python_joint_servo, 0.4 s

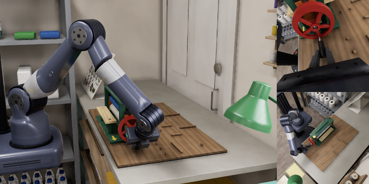R joints 41 53 81 33 81 -147, 435 -166 914, 0 70 -71, 100 0 0, 21. Torso joints 531. Base. Camera 111 -1284 1415, 28 93 -25, 96 -29 -1
arm.servo_j([0.713, 0.929, 1.412, 0.572, 1.406, -2.560])
arm.gripper.move(0.021)
torso.move(0.531)
base.move(0.000, 0.000, 0.000)

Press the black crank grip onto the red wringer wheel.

arm.servo_j([0.694, 0.918, 1.443, 0.589, 1.389, -2.560])
arm.gripper.move(0.011)
